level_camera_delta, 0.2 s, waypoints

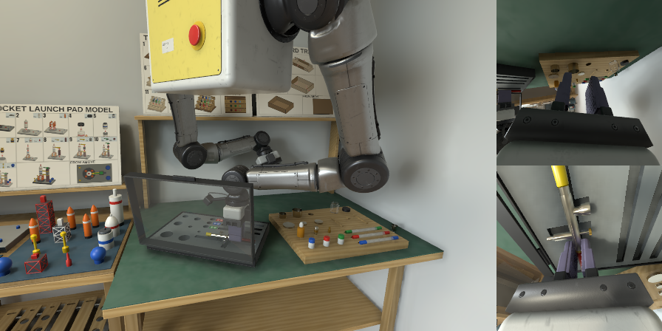R -28 369 689, 0 100 0, 26 0 97, 11. L 123 281 1038, 40 82 -41, 90 -29 31, 26. Base. Camera 422, 0 22 98, 100 -2 0

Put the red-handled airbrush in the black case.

R499505500500499500489 L500500500 B500500500
